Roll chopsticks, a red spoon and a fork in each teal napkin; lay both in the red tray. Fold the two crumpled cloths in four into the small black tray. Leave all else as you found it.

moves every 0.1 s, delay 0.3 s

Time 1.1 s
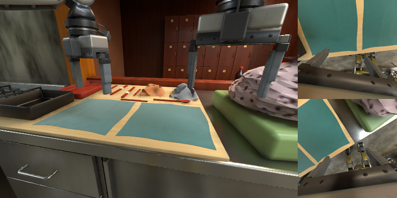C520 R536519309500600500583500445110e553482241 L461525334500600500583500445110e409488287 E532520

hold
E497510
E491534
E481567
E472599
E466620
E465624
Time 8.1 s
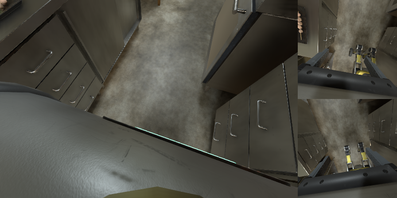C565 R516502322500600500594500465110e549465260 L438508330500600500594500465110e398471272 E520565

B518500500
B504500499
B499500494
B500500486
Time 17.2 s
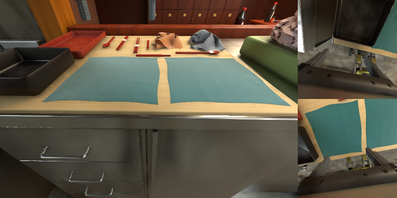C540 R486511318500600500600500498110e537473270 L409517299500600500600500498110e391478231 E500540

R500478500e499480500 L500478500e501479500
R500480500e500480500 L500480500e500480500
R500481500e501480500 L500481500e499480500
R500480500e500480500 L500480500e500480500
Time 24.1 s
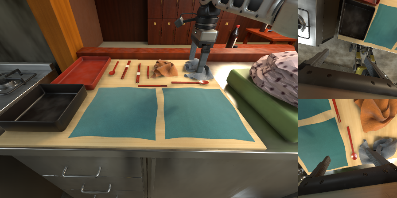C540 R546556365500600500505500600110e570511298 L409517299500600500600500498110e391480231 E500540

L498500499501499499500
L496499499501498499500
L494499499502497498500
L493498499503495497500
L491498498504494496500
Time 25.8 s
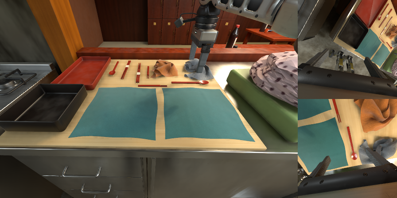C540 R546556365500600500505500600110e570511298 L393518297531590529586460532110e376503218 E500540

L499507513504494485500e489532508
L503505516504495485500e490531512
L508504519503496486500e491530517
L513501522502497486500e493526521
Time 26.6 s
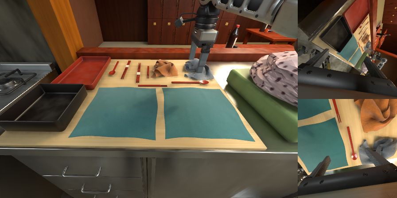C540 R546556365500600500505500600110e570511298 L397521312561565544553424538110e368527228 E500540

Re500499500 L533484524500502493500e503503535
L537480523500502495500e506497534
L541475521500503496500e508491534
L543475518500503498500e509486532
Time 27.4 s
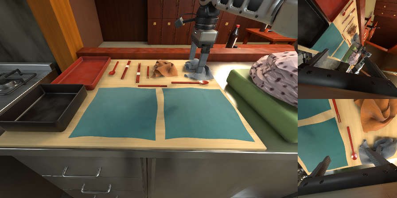C540 R546556365500600500505500600110e570511298 L427507329573557538545418536110e373526257 E500540

L553506522501508514500e528466530
L548515523502508516500e530469527
R500500500 L542521522503508517500e531471523
L536524521503508518500e532473519
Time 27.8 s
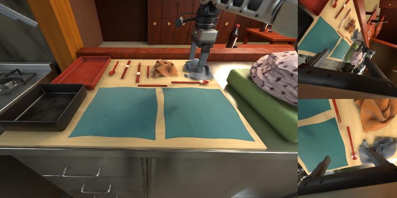C540 R546556365500600500505500600110e570511298 L451504337567567532560426529110e383511271 E500540

L530525519504507519500e533474516
L524524518504506519500e532476512
L519521517505506518500e532478510
L514518516505506517500e531480507
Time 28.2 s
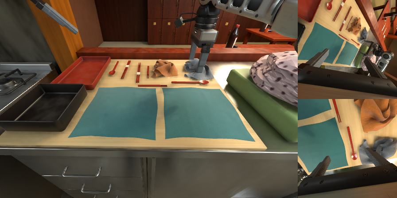C540 R546556365500600500505500600110e570511297 L467514346550582528581444518110e398499280 E500540

L510515514505505517500e529482505
L506512513505503516500e527483503
L503509513505503515500e526485501
L501506512505503514500e524487500
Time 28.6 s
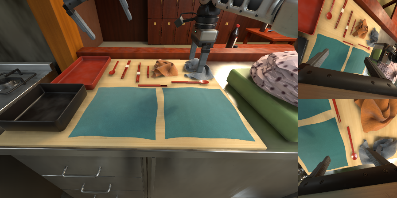C540 R546556365500600500505500600110e570511297 L474522353530590531594467507110e411490283 E500540

L500504510505502512500e521489499
L499502508504502511500e518491499
L499501507503502509500e515493499
L499500506503501507500e512494499
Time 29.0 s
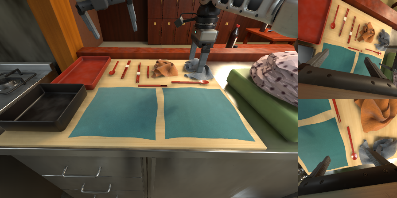C540 R546556365500600500505500600110e570511297 L475526358510592538599489501110e422484283 E500540

L499500505503501506500e509496499
L499500503502501504500e507497499
L499500502
hold
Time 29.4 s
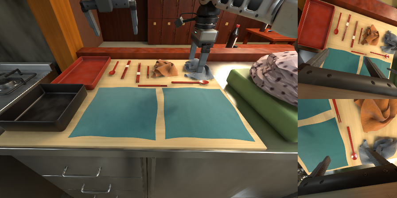C540 R546556365500600500505500600110e570511298 L475526361502591542600499498110e427482283 E500540

hold
R500501501500500500460 L502504502500500500460
R501503501500500500460 L504509506500500500460
R501506503500500500460 L506517512500500500460
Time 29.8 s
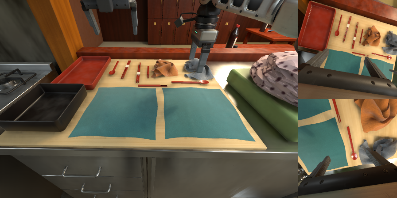C540 R546556365500600500505500600110e570511298 L474526361501591542600500498108e428482282 E500540

R502508504500500500460 L508524517500500500464
R502511505500500500460 L510531521e510522521
R503512505500500500487 L512535524
R503514505 L512538526
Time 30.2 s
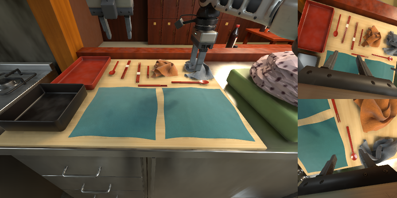C540 R546558366500600500505500600040e570512298 L477532366501591542600500498034e431485287 E500540

R503514505 L513538526
R502514505 L512538525
R502514505 L511538524
R501514504 L508535521
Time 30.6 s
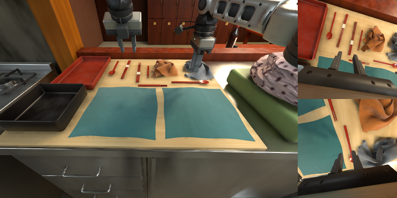C540 R548564368500600500505500600027e569515299 L483550378501591542600500498034e438497296 E500540

R501514502 L507531518
R501513501 L504526514
R501513500 L502523511
R500514500 L501521510
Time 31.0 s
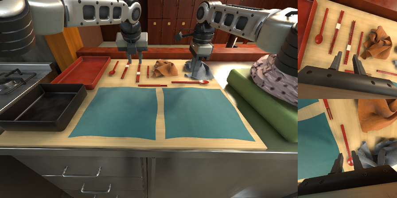C540 R548570370500600500505500600027e568519300 L486563385501591542600500498034e447510302 E500540

R500514500 L501521509
R500514500 L501519508
R500513500 L500517507
R500509500 L500512505
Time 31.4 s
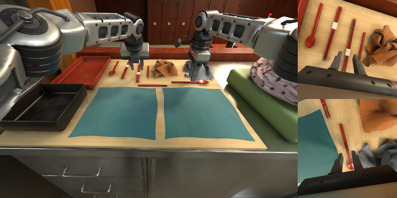C540 R548576370500600500505500600027e569522300 L487574390501591542600500498034e452519304 E500540

R500506500 L500508503
R500503500
hold
L500500500
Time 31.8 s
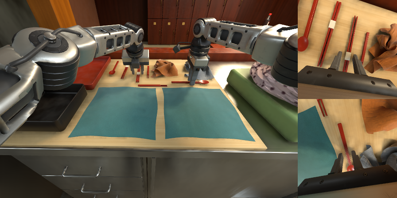C540 R548580370500600500505500600027e570524301 L487579392501591542600500498034e455525304 E500540

hold
R500500500500500500494 L500500500500500500494
hold
R500500500500500500494 L500500500500500500494
hold
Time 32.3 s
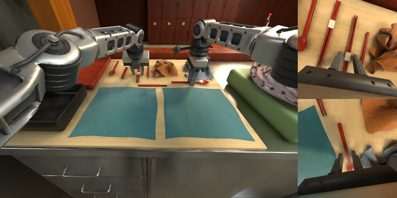C540 R548580370500600500505500600021e570524301 L487579392501591542600500498028e455525304 E500540

R500500500500500500495 L500500500500500500494
hold
R500500500500500500497 L500500500500500500494
hold
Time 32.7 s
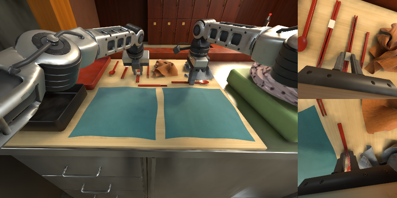C540 R548580370500600500505500600010e570524301 L487579392501591542600500498016e456525304 E500540

hold
hold
R500495500 L500494498
R499490499 L499487496500501500500
R498485498 L498479493
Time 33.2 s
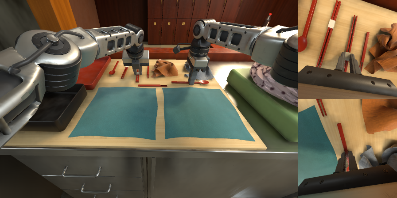C540 R548580370500600500505500600010e570524301 L487579392501591542600500498015e455525304 E500540

R498483497 L498477490500502500500
R498485497 L497482488500504500500
R497490497 L496488487499505500500
R496493496 L496492486499506500500
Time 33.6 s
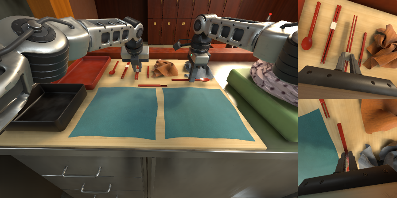C540 R548574369500600500505500600010e570521300 L487571389502590543600500496015e450518304 E500540

R497494495 L496493483500508500500e476481494
R497494494 L495493480500511500500e473481492
R497495494 L494494478500514500500
R497496493 L494496477500515500500
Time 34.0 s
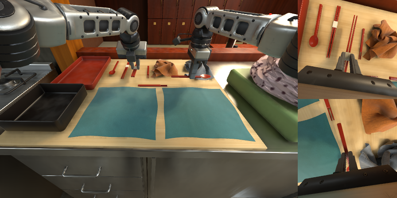C540 R546571367500600500505500600010e571519299 L485567383506591542599500487015e440510302 E500540

R496496492e506492497 L494495476500516500500
R496496492 L494495474499517500500
R497497491 L493496473499518500500
R497497491 L493498474500519500500
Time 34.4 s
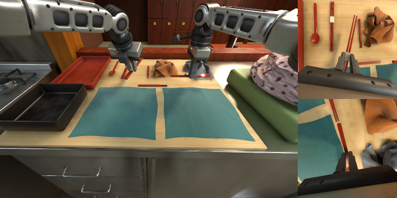C540 R545569364500600500505500600010e574517298 L482565373515590540594500465015e426505298 E500540

R496497491 L493497475500518500500e474498488
R496498491 L493498475499518500500
R496498491 L494499476499517500500
R496498492 L494500477500516500500
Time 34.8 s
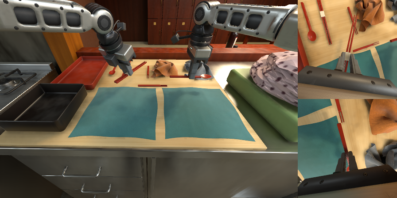C540 R543568361500600500505500600010e577515297 L479563362525590535581500441015e414504293 E500540

R496498492 L494501477500516500500
R497499491 L494501477499517500500
R497499491 L493502478499517500500
R496499491 L493503477500517500500e484506490
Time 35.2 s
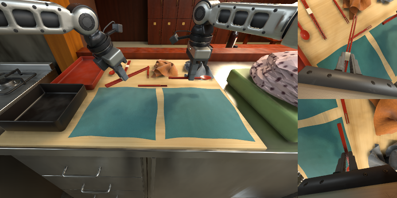C540 R542567357500600500505500600010e580514295 L476563352533590527564500423015e404506289 E500540

R496499490 L493504476500518500500e485505490
R496498490 L494505476500519500500
R497498490 L494506477500518500500
R497499490 L494507478500517500500
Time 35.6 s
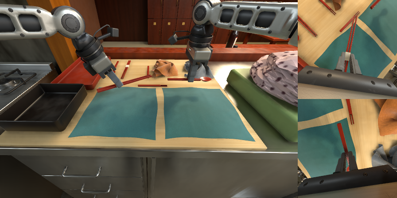C540 R540566352500600500505500600010e582513294 L473565340539591516538500408015e397509285 E500540

R496499490 L494507479500516500500
R496500489 L494507481499515500500
R496500489 L495507483499513500500
R497500489 L496508487500511500500
